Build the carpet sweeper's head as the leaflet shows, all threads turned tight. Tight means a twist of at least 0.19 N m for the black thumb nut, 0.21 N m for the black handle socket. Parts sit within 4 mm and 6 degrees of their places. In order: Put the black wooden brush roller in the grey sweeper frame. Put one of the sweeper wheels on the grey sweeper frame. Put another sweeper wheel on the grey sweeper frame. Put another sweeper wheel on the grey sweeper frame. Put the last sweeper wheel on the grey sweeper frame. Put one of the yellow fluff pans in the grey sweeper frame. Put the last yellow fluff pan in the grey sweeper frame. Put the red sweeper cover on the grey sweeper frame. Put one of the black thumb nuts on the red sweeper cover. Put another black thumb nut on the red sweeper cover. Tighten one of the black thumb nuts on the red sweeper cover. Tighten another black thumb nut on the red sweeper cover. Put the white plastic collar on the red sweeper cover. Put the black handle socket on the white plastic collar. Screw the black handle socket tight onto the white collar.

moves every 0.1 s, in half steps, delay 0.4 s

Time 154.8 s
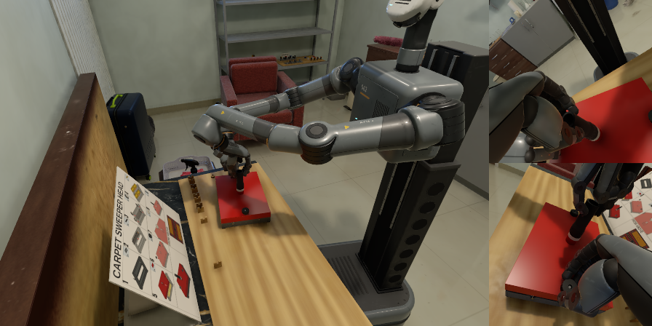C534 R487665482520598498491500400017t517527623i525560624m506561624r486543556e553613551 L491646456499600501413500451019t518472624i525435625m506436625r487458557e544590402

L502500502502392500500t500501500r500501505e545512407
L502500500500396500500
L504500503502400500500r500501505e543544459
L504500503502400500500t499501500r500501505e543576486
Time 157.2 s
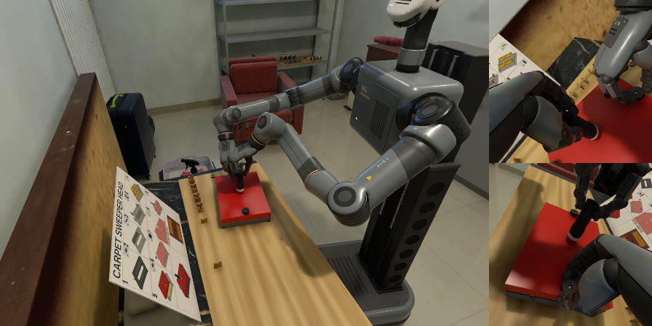C534 R487665482520598498491500400017t517527623i525560624m506561624r486543556e553614551 L491646456501600500598499479016t517469623i525436625m506437624r487460561e562614372

L498500498500604498500
L498498500500606498500
L498500500500612500500r500498499
L498498500500616500500
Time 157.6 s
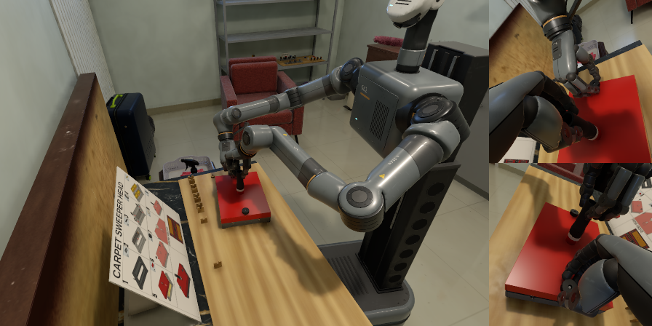C534 R487665482520598498491500400017t517527623i525560624m506561624r486543556e553614551 L491646455499600500550500413016t517469623i525436625m506437624r487460558e559603366

L500498500500618498500
L500500502500618498500
L502500502500602498500t500494499i500504499m500503499e474450632
L502498502498572500500t500501500i500499500m500499500
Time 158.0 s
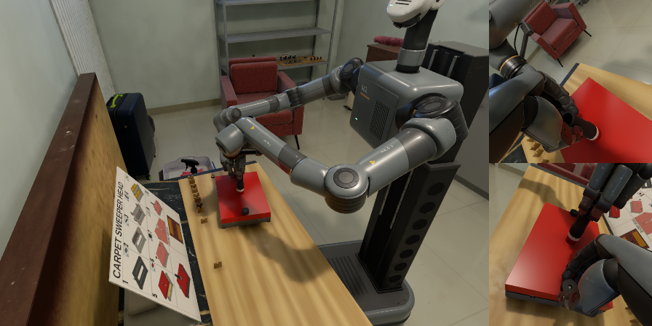C534 R487665482520598498491500400017t517527623i525560624m506561624r486543556e553614551 L491646455499600500472500404016t517469623i525436625m506437624r487458556e550598381

L502498500498514500500e496482522
L502500500498446500500t500501500i500498500m500498500
L502502498500404500500t499501500i500498500m500497500
L503500496500392500500t500502500i500497500m500497500
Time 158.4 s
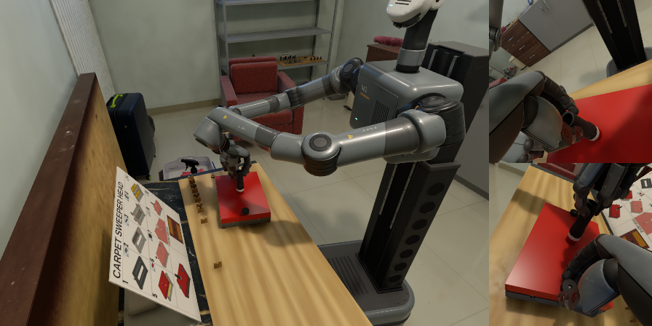C534 R487665482520598498491500400017t517527623i525560624m506561624r486543556e553614551 L491646455500600501416500446016t517470623i525437625m506437624r486457556e544591402

L502498500500390500500
L502498502502390500500i500498500r500501501
L502500500502394500500m500499500r500501505
L502500500502398500500t500501500r500503506
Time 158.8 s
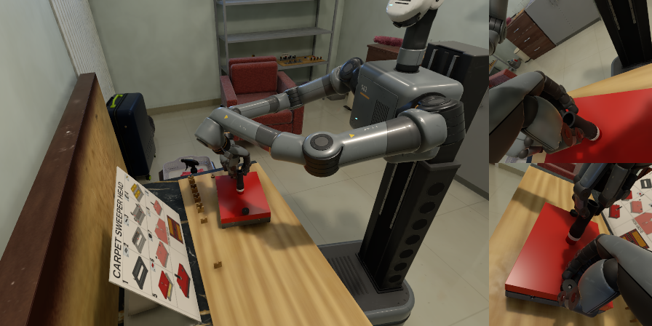C534 R487665482521598498491500400017t517527623i525560624m506561623r486543556e553613551 L491646455499600500440499420022t517473624i525434625m506434624r486457556e547594386

L504500503502400500500r500502507e542546461
L501500504502398500500r500501505e537566487
L499500504502394502500r500500504
L498498502500392502500
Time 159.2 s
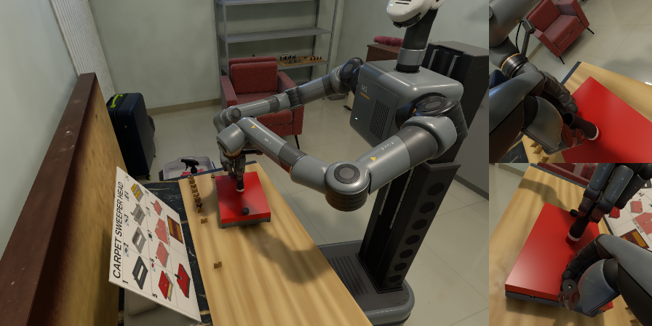C534 R487665482520598498491500400017t517527623i525560624m506561623r486543556e553613551 L491646455500600499516499401025t517474623i525431625m506432624r487458559e556597367

L498498502500392502500
L498500502500390502500
L498502502498390502500t500496500i500505500m500504500
L498500502498390500500t500495500i499506500
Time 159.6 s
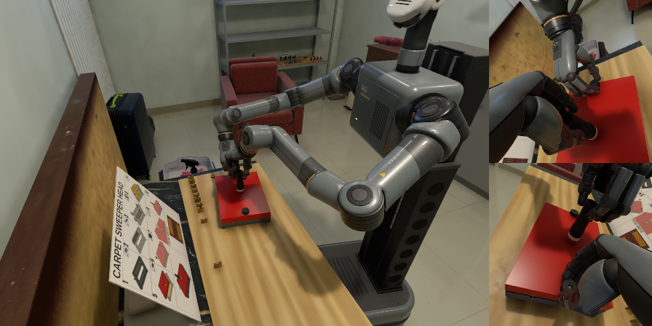C534 R487665482520598498491500400017t517527623i525560624m506561623r486543556e553614551 L492646456501600500573500432026t517475623i525431625m506432624r487460565e562607366

L498498500498406500500i499506500m500504500e481512586
L500498500498448502500t500496500i500501499m500499500
L502498498498482502500t500499500i500503499m500501500
Lt501493498i500505498m500504498r500500499
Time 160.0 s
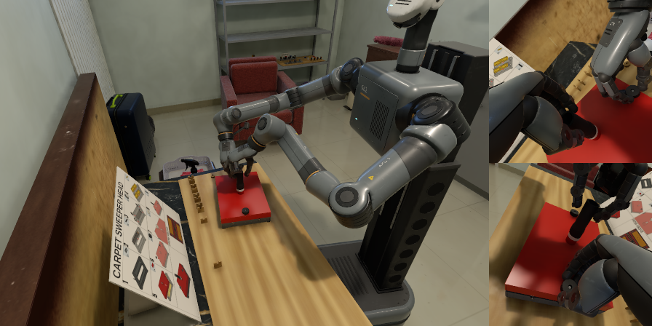C534 R487665482520598498491500400017t517527623i525560624m506561623r486543556e553614551 L491646456501600501599499515022t517473623i525434625m506434624r487460566e559617383

L500500498498500500500t501488497i499509498m500507498r500500497
L500500500498520500500t502481493i499513496m500509496
L500500498500564500500t503472489i499517495m500513495r500500497
L501500496500600500500t504472488i499517494r500500497
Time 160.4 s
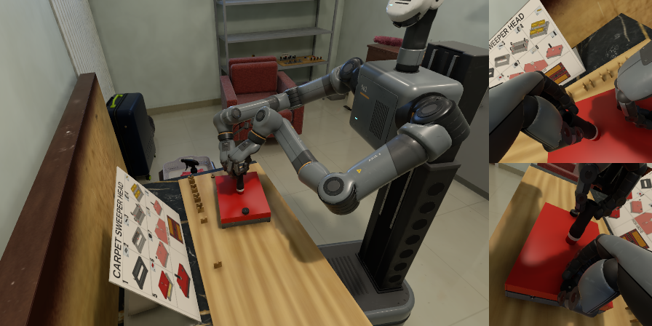C534 R487665482520598498491500400017t517527623i525560624m506561623r486543556e553613551 L491646456500600501588499547019t517470624i525435625m506434625r487460566e558617390

L501498496500614500500t504472488i499517494m500513495r500500497e518468406
L500500498500618500500r500500497
L500500498500616500500r500500497
L500500498502612500500
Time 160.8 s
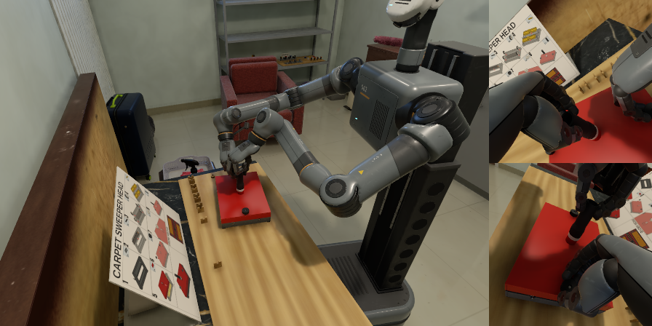C534 R487665482520598498491500400017t517527623i525560624m506561624r486543556e553613551 L491646456500600501598500518015t517469623i525437625m506437624r487460563e560616379

L498500498502608498500
L498500500500604498500r500499499
L498500500500602500500
L498500500500602500500
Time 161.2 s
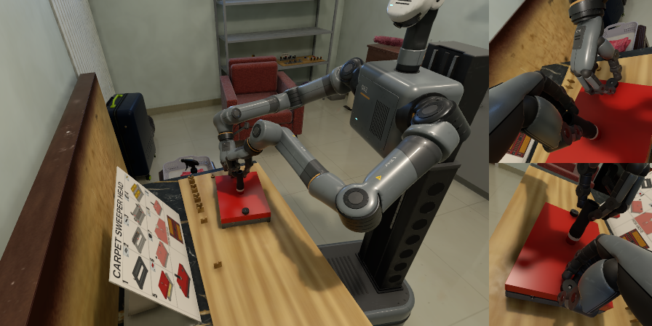C534 R487665482520598498491500400017t517527623i525560624m506561623r486543556e553613551 L492646456500600499578500437015t517468623i525437625m506437624r487460559e561606366

L498500500500608498500r500499499
L498500502500614498500
L500500502500618498500
L500500502500618500500t503474490m500512495r500499499
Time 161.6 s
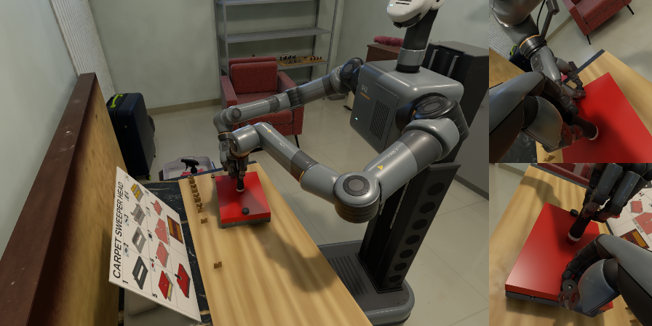C534 R487665482520598498491500400017t517527623i525560624m506561624r486543556e553614551 L491646455499600500512500401015t517468623i525437625m506437624r487459558e555599371

L502498502498602500500t501487496i499508498m500506498
L502498502498572500500t500501500i500499500m500501500r500501500
L502498502498512500500m500499500r500501501e494478521
L502500500498442500500t500501500i500498500m500498500
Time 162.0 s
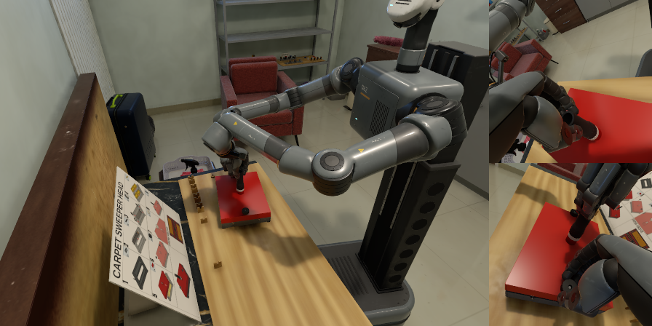C534 R487665482520598498491500400017t517527623i525560624m506561623r486543556e553613551 L491646455499600501434500424015t517468623i525437625m506437624r487458557e545593395

L502500498500398500500t499501500i500498500m500497500
L503500496502384500500t500502500i500497500m500496500
L502498498502384498500t500503500i500497500m500496500
L504498501502386498500m500498500e545512393
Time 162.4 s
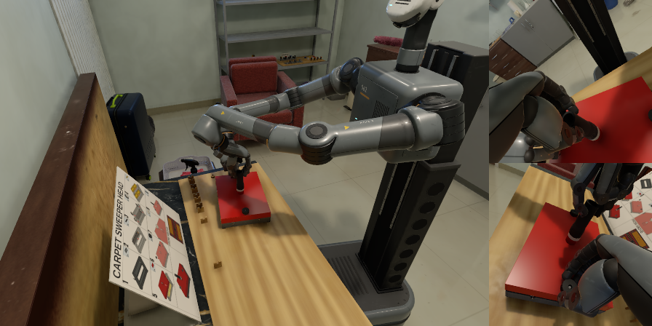C534 R487665482520598498491500400017t517527623i525560624m506561624r486543556e553613551 L491646456499600500415499447019t518471623i525435625m506436624r487459557e544589399

L504500503500392500500r500501504
L504500503502398500500r500501505e540522443
L504500503502402500500r500501506e541554467
L502500502502400500500r500500506
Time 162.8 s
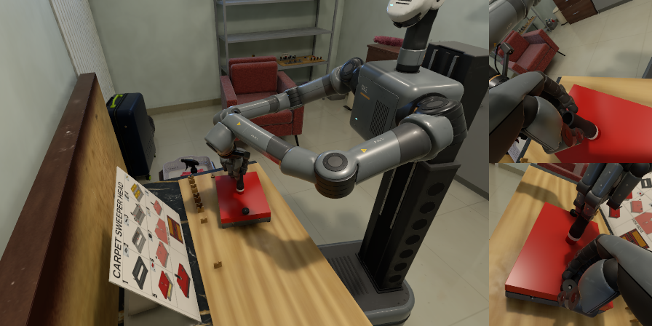C534 R487665482520598498491500400017t517527623i525560624m506561623r486543556e553613551 L491646455500600500483500402025t517474623i525431625m506432624r487458557e553595373

L499498504500398502500t500499500i500503499m500501500
L499498506500394502500t500496500i499507499m500505500r500500503
L499500504500390502500i499506500
L498498502500420502500t500496500m500499500
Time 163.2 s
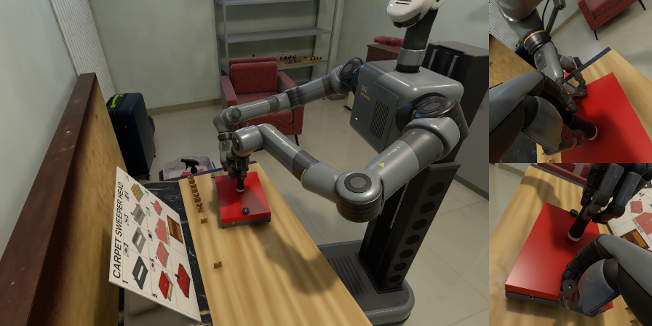C534 R487665482520598498491500400017t517527623i525560624m506561623r486543556e553614551 L492646455501600500555499416027t517475623i526431625m506431624r487460563e560603364

Lt500497500i500498500m500499499
L498500498498492502500t500497500
Lt500501500i500500499
Lt500494498i499507498m500504499r500500499
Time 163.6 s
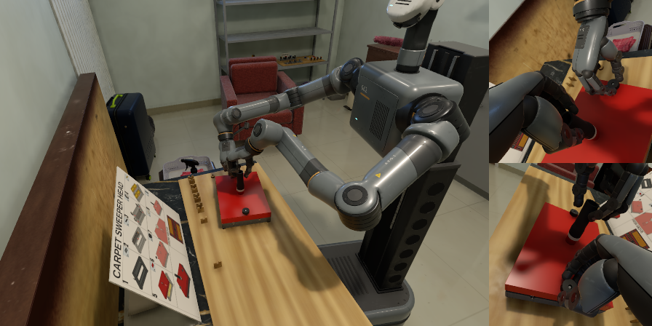C534 R487665482521598498491500400017t517527623i525560624m506561624r486543556e553614551 L492646456501600501597500477020t517471623i525436625m506433625r487460567e560611372

Lt501487496i499511498m500507498r500500497
Li499509498
Lt501485496i499509498m500507498r500500497
L500500498500512500500t502480493i499511496m500509497r500500497
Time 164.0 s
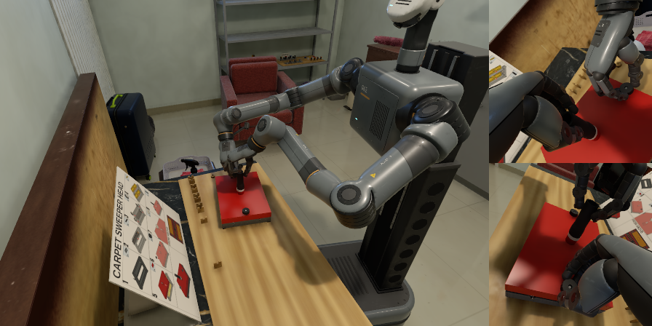C534 R487665482520598498491500400017t517528623i525560624m506561624r486543556e553614551 L492646456500600500599500485020t517470624i525435624m506432624r487460567e560611373

L500500498500544500500t502478492i499513496m500510496r500500497
L501500496500570500500t502475490i499514495m500511495r500500497
L499498496500580500500t503473489i499515495m500512495r500500497
L499498496500582500500
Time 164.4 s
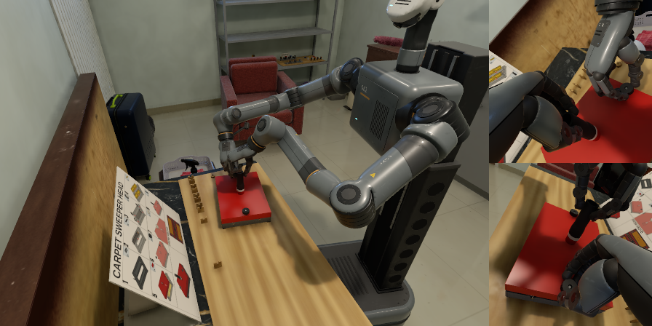C534 R487665482520598498491500400017t517528623i525560624m506561624r486543556e553614551 L492646456500600500599500483016t517469623i525437624m506435624r487460563e560611372

L498500498502584500500r500499498
L498500498502584500500r500499498
L498498498500582500500
L498498500500570500500
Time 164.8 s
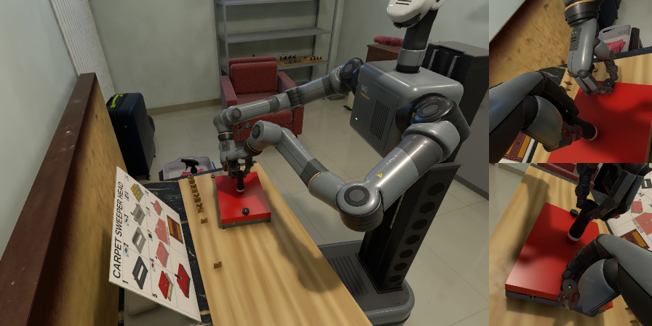C534 R487665482520598498491500400017t517528623i525560624m506561624r486543556e553614551 L492646456500600500578500438015t518468623i525438624m506435624r487460559e561605365

L498498502502540498500t500474489i499516494r500499499
hold
L502498502500502500500
hold
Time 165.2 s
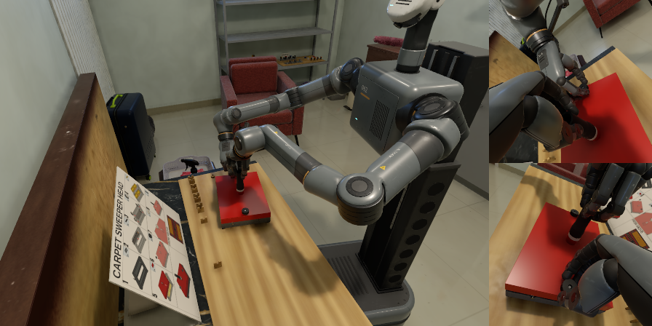C534 R487665482520598498491500400017t517528623i525560624m506561624r486543556e553614551 L492646455499600500530500405014t520467623i525437625m506436624r487459557e557598367

Lt497474489r500499500
L500498500500510500500
L500500500500530500500
L500498500500540500500
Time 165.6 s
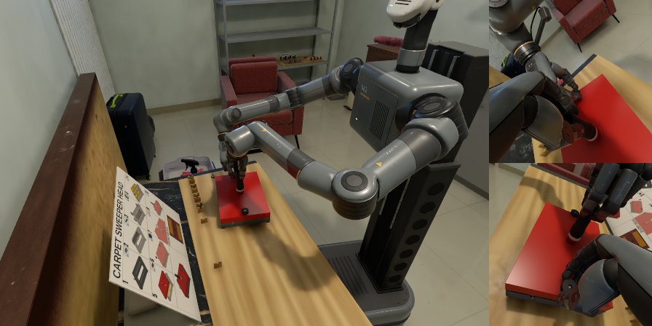C534 R487665482520598498491500400017t517527623i525560624m506561623r486543556e553614551 L492646455499600501520501402014t521467623i525438625m506436623r487458557e556598367

L500498500500526500500
hold
hold
Lt496474489
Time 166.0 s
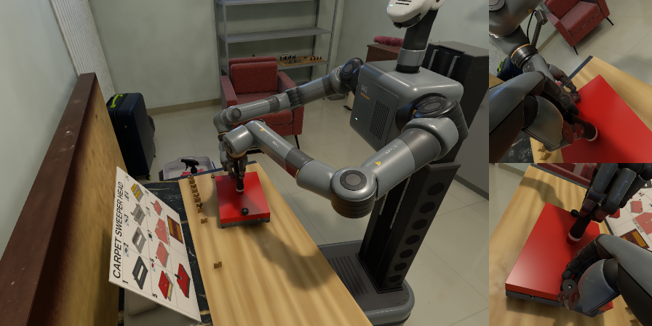C534 R487665482520598498491500400017t517527623i525560624m506561623r486543556e553614551 L492646455499600501507501400014t520467623i525438624m506436623r486457557e555598370

hold
Lt497484494i499509497m500507497
L500500500t499497500i500502500m500501500
Lt500501500i500499500m500499500
Lt500501500i500499500m500498500
Lt499501500i500498500m500498500
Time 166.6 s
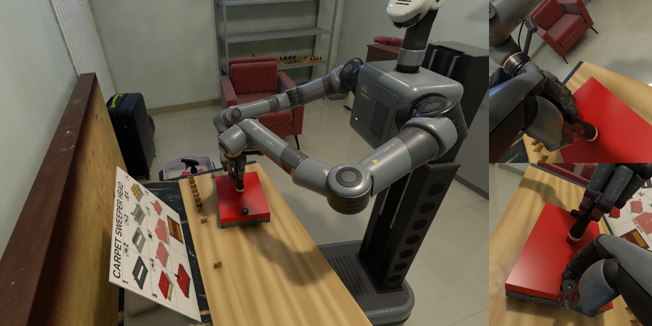C534 R487665482520598498491500400017t517527623i525560624m506561623r486543556e553614551 L492646455499600501500501400014t520468623i525438624m506436624r486457557e554598371

Lt499502500i500498500m500498500
Lt498508500i501493500m500492500r500501503
Lt497510500r500502506
Lt497507500m500496501r500503507
Lt498502500i500498500m500501501r500501506
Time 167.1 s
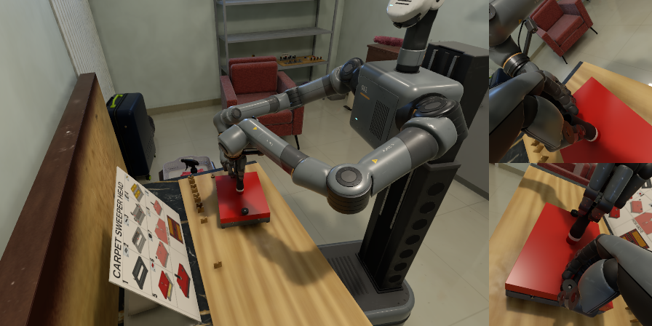C534 R487665482520598498491500400017t517527623i525560624m506561623r486543556e553614551 L492646455499600501499501400019t521470623i525435625m506433624r486457557e554598371

hold
L500500498m500501500r500500503
hold
hold
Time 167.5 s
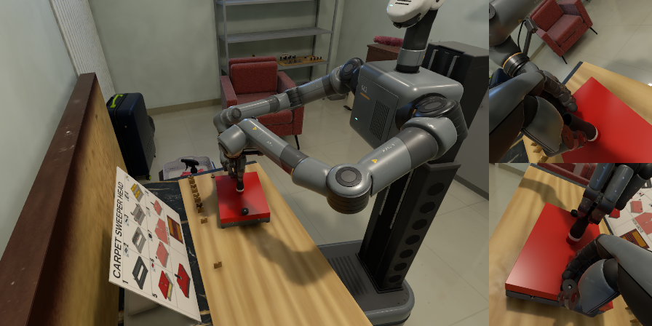C534 R487665482520598498491500400017t517527623i525560624m506561623r486543556e553614551 L491646455499600501499501400034t518479623i526429625m506427624r487460563e554598371

hold
Rt499507499i500498500m500496499 L500488498
R500498500t500501500i500499500m500499500 L500478498t500503500i500497500m500497500
Rt500499500i500501500m500501500 L500468500t500506500i501494500m500494500
Rt500499500i500502500m500501500 L500464498500498500500
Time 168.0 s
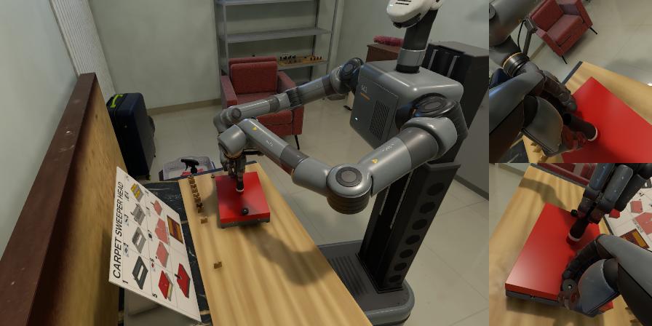C534 R487665482520598498491500400017t517527623i525560624m506561623r486543556e553614551 L492646455499600501499501400033t517479623i526428625m506428625r487460567e554598371

R500498502t500498500i500502500m500502500 L502474490504492501500
R500494500t500498500i500503500m500503500 L506490479508482502500
R500486500t500494500i501509500m500509500r500499503 L510500457514468501500
R502474500500502500500t500500499i500505500m500504500r500499505 L514500440520454500500
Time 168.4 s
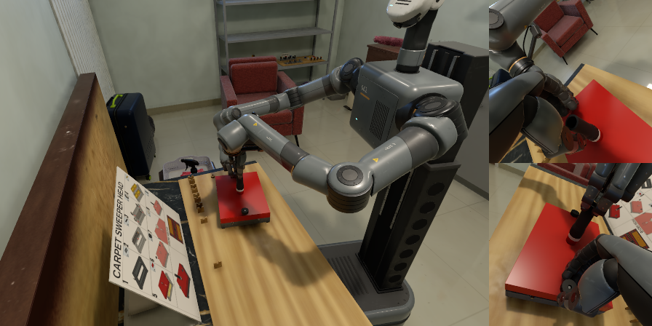C534 R487665482521598498491500400020t517526624i525561625m506562624r486543556e553614551 L492641455499600501500501400041t517482624i526424625m506424625r487460567e554596370

R504450511495506503500t500496500i501508500m500507500r500497506 L516500428522444500500e585510411
R505432525491510506500t500493500i501509500m500508500r500498506 L519502424524440501500
R510430555479522512500t500493500r500499505 L521500425524440501500
R513444580470532519500t500496500r500500504 L521502427524440501500
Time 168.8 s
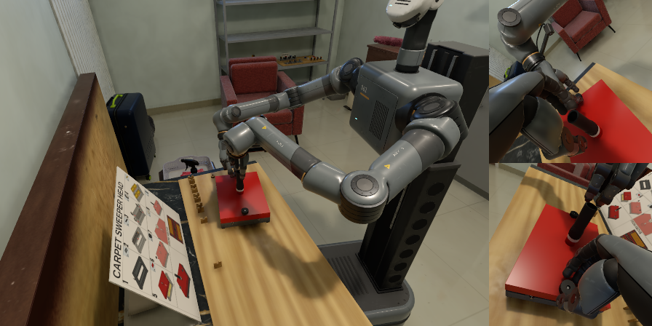C534 R487662482520598498491500400031t517522623i525569625m506569624r487542559e553613552 L493639447498599510523510403045t517484623i526422625m506422625r487460567e563598358

R515468589468536520500 L520502429526440503500
R514490582470534519500 L522502429526442503500
R509500557479524514500 L521504427524442501500
R504502531488514508500 L517510426524440501500
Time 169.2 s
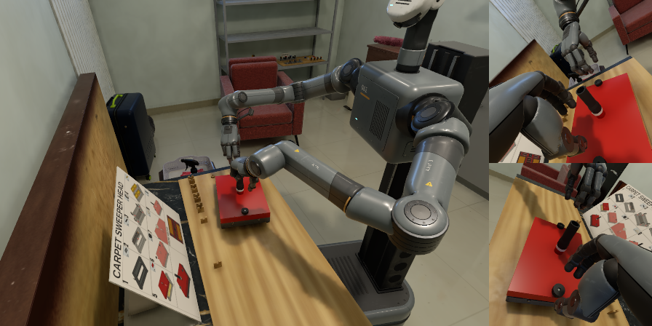C534 R488648492510598482476484404044t517516623i526577625m506577624r487540565e565610565 L497639430489596525562527426045t517484623i526422625m506422625r487460567e584600342

L513526431524444501500
R499504504 L512540441520452500500
L508538459512466500500
L505530476506482501500
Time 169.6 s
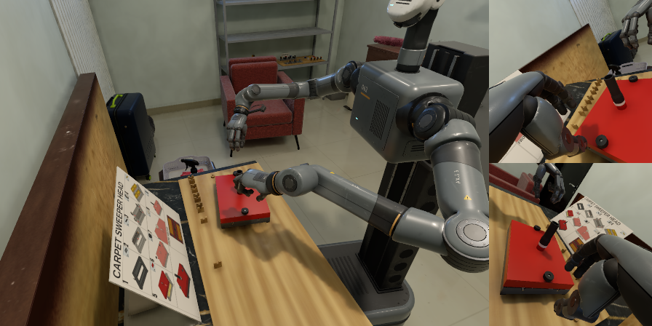C534 R490646505494594466462466414045t517516623i526578625m506577624r487540566e582611574 L501639416474590535586538465045t517484623i526422625m506422625r487460567e607608338

L500518490502492500500
hold
hold
hold
